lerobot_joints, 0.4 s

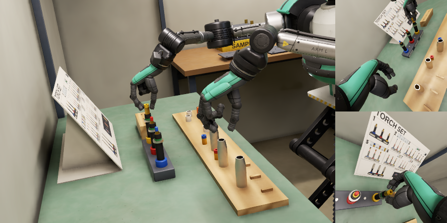R joints 93 19 -79 73 47 -92 78, 648 -88 140, 0 -1 -100, 88 -48 0, 19, tips 14 30 125, 23 63 125, 6 64 125, -10 40 62, -22 40 56. L joints 86 73 -66 106 90 -67 2, 522 287 179, 0 0 -100, -87 50 0, 23, tips 15 -27 124, 24 -66 126, 7 -65 126, -10 -40 66, -21 -39 59. Torso joints 251. Base. Camera 774 1106 519, -15 -93 -32, -97 20 -12
{"right_j1.pos": 93.0, "right_j2.pos": 19.3, "right_j3.pos": -79.0, "right_j4.pos": 72.7, "right_j5.pos": 47.0, "right_j6.pos": -91.6, "right_j7.pos": 77.8, "right_grip.pos": 20, "right_thumb_x.pos": 13.9, "right_thumb_y.pos": 29.7, "right_thumb_z.pos": 124.8, "right_index_x.pos": 23.4, "right_index_y.pos": 63.5, "right_index_z.pos": 125.3, "right_middle_x.pos": 6.2, "right_middle_y.pos": 63.9, "right_middle_z.pos": 125.1, "right_ring_x.pos": -9.9, "right_ring_y.pos": 39.8, "right_ring_z.pos": 61.9, "right_little_x.pos": -21.6, "right_little_y.pos": 40.3, "right_little_z.pos": 55.5, "left_j1.pos": 85.8, "left_j2.pos": 73.4, "left_j3.pos": -65.9, "left_j4.pos": 105.6, "left_j5.pos": 89.5, "left_j6.pos": -67.3, "left_j7.pos": 1.8, "left_grip.pos": 24, "left_thumb_x.pos": 14.9, "left_thumb_y.pos": -27.4, "left_thumb_z.pos": 124.3, "left_index_x.pos": 24.1, "left_index_y.pos": -65.9, "left_index_z.pos": 125.7, "left_middle_x.pos": 6.6, "left_middle_y.pos": -65.5, "left_middle_z.pos": 125.6, "left_ring_x.pos": -10.1, "left_ring_y.pos": -40.3, "left_ring_z.pos": 66.1, "left_little_x.pos": -21.2, "left_little_y.pos": -38.9, "left_little_z.pos": 59.3, "t1.pos": 251.4, "forward.pos": 0.0, "left.pos": 0.0, "turn_left.pos": 0.0}

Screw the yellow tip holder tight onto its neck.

{"right_j1.pos": 89.4, "right_j2.pos": 30.7, "right_j3.pos": -73.5, "right_j4.pos": 77.7, "right_j5.pos": 65.0, "right_j6.pos": -68.2, "right_j7.pos": 27.0, "right_grip.pos": 19, "right_thumb_x.pos": 14.2, "right_thumb_y.pos": 30.0, "right_thumb_z.pos": 124.8, "right_index_x.pos": 23.5, "right_index_y.pos": 63.5, "right_index_z.pos": 125.0, "right_middle_x.pos": 6.2, "right_middle_y.pos": 63.0, "right_middle_z.pos": 125.0, "right_ring_x.pos": -9.9, "right_ring_y.pos": 40.1, "right_ring_z.pos": 64.1, "right_little_x.pos": -20.8, "right_little_y.pos": 39.2, "right_little_z.pos": 59.0, "left_j1.pos": 85.8, "left_j2.pos": 73.4, "left_j3.pos": -65.9, "left_j4.pos": 105.5, "left_j5.pos": 89.5, "left_j6.pos": -67.3, "left_j7.pos": 1.8, "left_grip.pos": 24, "left_thumb_x.pos": 14.9, "left_thumb_y.pos": -27.4, "left_thumb_z.pos": 124.4, "left_index_x.pos": 24.1, "left_index_y.pos": -65.9, "left_index_z.pos": 125.7, "left_middle_x.pos": 6.7, "left_middle_y.pos": -65.4, "left_middle_z.pos": 125.6, "left_ring_x.pos": -10.1, "left_ring_y.pos": -40.4, "left_ring_z.pos": 66.3, "left_little_x.pos": -21.3, "left_little_y.pos": -39.7, "left_little_z.pos": 58.5, "t1.pos": 251.2, "forward.pos": -0.1, "left.pos": 0.0, "turn_left.pos": 0.0}
